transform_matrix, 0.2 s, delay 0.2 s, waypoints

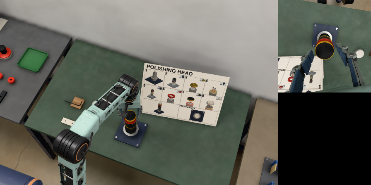R 465 -119 225, 0 0 -100, -24 97 0, 70. Base. Camera -153 -289 1614, 47 10 -88, 20 -98 0
matrix: -0.972 -0.235 -0.004 0.465 -0.235 0.972 -0.002 -0.119 0.004 -0.001 -1.000 0.225; gripper: 0.070
base: 0.000 0.000 0.000

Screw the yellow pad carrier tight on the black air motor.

matrix: -0.512 -0.859 -0.009 0.465 -0.859 0.512 -0.002 -0.120 0.006 0.007 -1.000 0.225
